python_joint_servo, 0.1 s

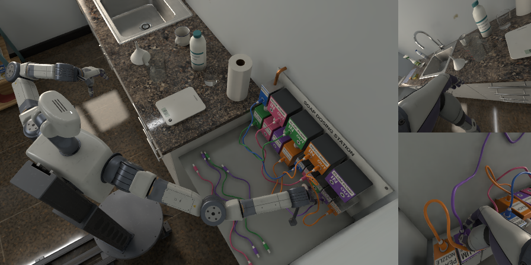R joints 21 75 8 38 71 -62 -147, 393 -919 108, 36 -82 -45, 34 56 -75, 1, tips 14 37 124, 16 61 126, 7 45 63, -10 43 56, -22 42 51. L joints 93 60 -60 140 80 -103 75, 401 199 272, 0 0 -100, -100 0 0, 96, tips 15 12 123, 21 -106 124, 4 -106 125, -13 -107 122, -28 -104 102. Torso joints 632. Base. Camera -152 -688 1375, 42 26 -87, 47 -88 -4
right.servo_j([0.370, 1.306, 0.139, 0.655, 1.232, -1.087, -2.562])
right.gripper.move(0.001)
right.move_thumb(0.014, 0.037, 0.124)
right.move_index(0.016, 0.061, 0.126)
right.move_middle(0.007, 0.045, 0.063)
right.move_ring(-0.010, 0.043, 0.056)
right.move_little(-0.022, 0.042, 0.051)
left.servo_j([1.626, 1.043, -1.042, 2.442, 1.388, -1.790, 1.302])
left.gripper.move(0.096)
left.move_thumb(0.015, 0.012, 0.123)
left.move_index(0.021, -0.106, 0.124)
left.move_middle(0.004, -0.106, 0.125)
left.move_ring(-0.013, -0.107, 0.122)
left.move_little(-0.028, -0.104, 0.102)
torso.move(0.632)
base.move(0.000, 0.000, 0.000)

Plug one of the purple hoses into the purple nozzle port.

right.servo_j([0.333, 1.310, 0.162, 0.674, 1.243, -1.080, -2.551])
right.gripper.move(0.002)
right.move_thumb(0.015, 0.031, 0.124)
right.move_index(0.016, 0.063, 0.125)
right.move_middle(0.006, 0.044, 0.071)
right.move_ring(-0.010, 0.041, 0.063)
right.move_little(-0.021, 0.041, 0.056)
left.servo_j([1.625, 1.044, -1.042, 2.441, 1.387, -1.789, 1.301])
